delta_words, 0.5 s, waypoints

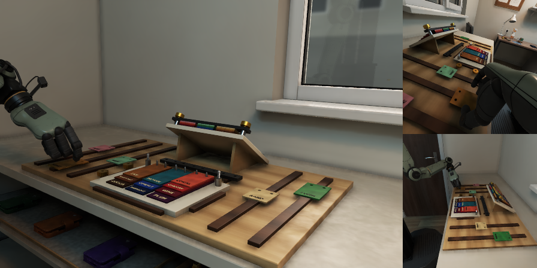R -340 235 830, 23 92 30, 80 -1 -59, 36, tips 21 19 135, 20 94 137, 8 52 90, -13 48 79. Camera 277, 0 20 98, 100 -3 0

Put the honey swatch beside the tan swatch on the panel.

R down 21 away 5 tipleft 1 close 1t499500500i500500500m500500500r500500500
